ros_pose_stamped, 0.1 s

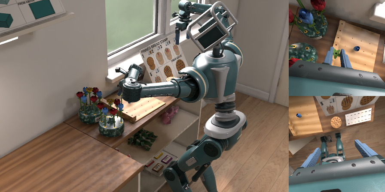R 331 -160 390, 0 0 -100, 0 -100 0, 110. L 470 258 158, 51 -1 -86, 0 -100 1, 23. Base. Camera -733 1637 1229, 52 -69 -51, -80 -61 1
right_pose: {position: {x: 0.3310, y: -0.1599, z: 0.3903}, orientation: {x: -1.000, y: 0.000, z: 0.000, w: 0.000}}
right_gripper: {position: 0.1100}
left_pose: {position: {x: 0.4702, y: 0.2580, z: 0.1582}, orientation: {x: 0.965, y: 0.000, z: 0.263, w: 0.004}}
left_gripper: {position: 0.0225}
base: {forward: 0.0000, left: 0.0000, turn_left: 0.000}

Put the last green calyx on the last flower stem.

right_pose: {position: {x: 0.3310, y: -0.1598, z: 0.3903}, orientation: {x: -1.000, y: 0.000, z: 0.000, w: 0.000}}
left_pose: {position: {x: 0.4702, y: 0.2580, z: 0.1412}, orientation: {x: 0.965, y: 0.000, z: 0.263, w: 0.004}}
left_gripper: {position: 0.0004}
base: {forward: -0.0001, left: 0.0001, turn_left: 0.000}
